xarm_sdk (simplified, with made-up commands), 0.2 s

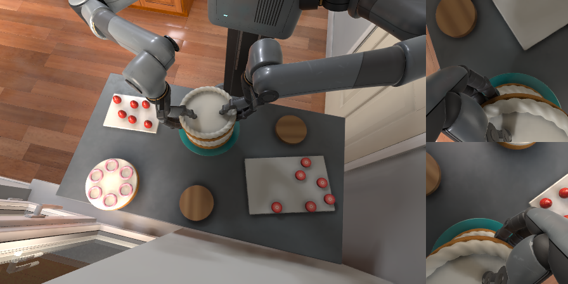R 458 -103 1011, -29 68 -67, 27 -61 -74, 33, tips 17 26 123, 26 76 124, 6 74 124, -15 79 121. L 407 9 1014, 31 -68 -66, 27 -61 75, 31, tips 17 -27 123, 26 -76 125, 6 -72 125, -15 -77 121. Base. Camera 710 49 1614, -31 -9 -95, -27 96 0
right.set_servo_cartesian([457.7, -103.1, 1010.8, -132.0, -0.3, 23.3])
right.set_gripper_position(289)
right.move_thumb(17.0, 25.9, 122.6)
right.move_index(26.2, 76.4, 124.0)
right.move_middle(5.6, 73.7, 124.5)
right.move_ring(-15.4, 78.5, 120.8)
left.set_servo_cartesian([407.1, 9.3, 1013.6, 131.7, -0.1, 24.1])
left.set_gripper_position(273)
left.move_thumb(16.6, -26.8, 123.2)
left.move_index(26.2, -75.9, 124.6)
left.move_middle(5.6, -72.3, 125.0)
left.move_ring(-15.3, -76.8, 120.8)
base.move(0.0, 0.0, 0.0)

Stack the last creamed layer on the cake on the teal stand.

right.set_servo_cartesian([447.7, -102.9, 987.2, -131.9, 0.3, 25.2])
right.set_gripper_position(157)
right.move_thumb(17.0, 28.7, 122.5)
right.move_index(26.4, 72.8, 123.6)
right.move_middle(5.6, 72.0, 123.8)
right.move_ring(-15.5, 77.9, 120.7)
left.set_servo_cartesian([395.0, 6.9, 989.9, 132.2, 0.2, 25.0])
left.set_gripper_position(144)
left.move_thumb(17.1, -30.3, 122.8)
left.move_index(26.2, -72.6, 124.4)
left.move_middle(5.6, -69.4, 124.5)
left.move_ring(-15.4, -76.1, 120.3)
